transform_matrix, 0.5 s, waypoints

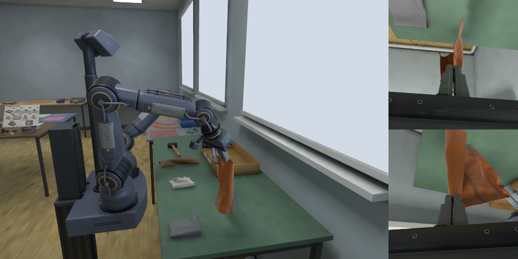R 483 -294 359, 46 24 -85, -46 89 0, 2. L 509 -104 269, 0 -62 -78, 100 0 0, 2. Base. Camera 198 -1098 688, 19 95 -25, 98 -20 0
right matrix: -0.757 -0.464 0.461 0.483 -0.394 0.886 0.245 -0.294 -0.522 0.004 -0.853 0.359; gripper: 0.002
left matrix: 0.001 1.000 -0.001 0.509 0.782 -0.001 -0.623 -0.104 -0.623 0.000 -0.782 0.269; gripper: 0.002
base: 0.000 0.000 0.000

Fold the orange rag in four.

right matrix: -0.571 -0.744 0.347 0.479 -0.634 0.669 0.388 -0.327 -0.521 0.002 -0.853 0.341; gripper: 0.000
left matrix: 0.001 1.000 0.000 0.498 0.832 0.000 -0.555 -0.116 -0.555 0.001 -0.832 0.285
